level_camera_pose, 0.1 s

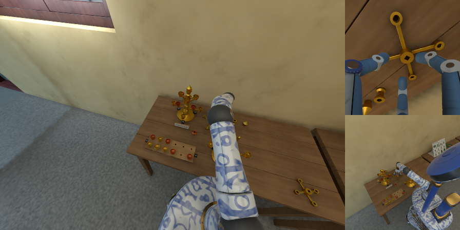R 333 756 572, 0 99 12, 1 -12 99, 52, tips 0 -34 147, 30 17 146, -29 17 147. Base. Camera 829, 0 78 63, 100 0 0
R583689393500599512501488599052t500500500i500500500m500500500 B500500500

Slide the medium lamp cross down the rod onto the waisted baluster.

R583692394i499499500m500499500
